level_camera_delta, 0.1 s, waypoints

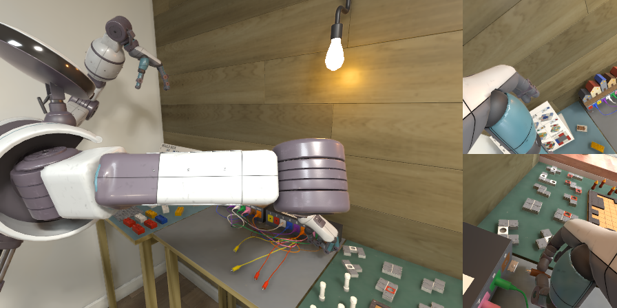R 321 534 761, 8 95 31, 72 16 -67, 0, tips 24 45 133, 29 69 135, 9 56 78. L -357 -77 1109, 0 100 0, -69 0 -73, 119, tips 21 14 152, 30 -130 154, 6 -130 154. Base. Camera 570, 0 22 98, 100 2 0

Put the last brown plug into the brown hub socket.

R500500500500502499500t502506497i500495497m500500500 L500500500500500500500 B500500500
